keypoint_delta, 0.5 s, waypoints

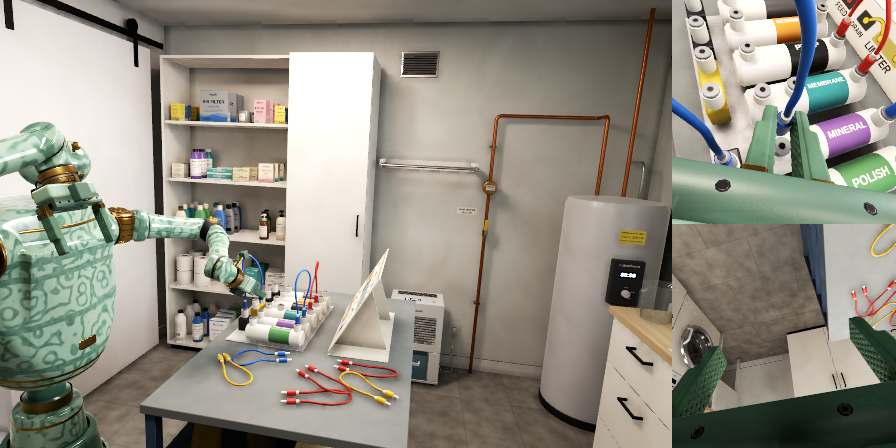R -493 207 844, 41 91 -10, 22 1 97, 110. L -241 503 1413, 52 59 62, 76 2 -66, 14. Base. Camera 642, 1 17 98, 100 -4 0

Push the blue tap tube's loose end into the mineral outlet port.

R500500500 L499506496492500507512501490 B500500500
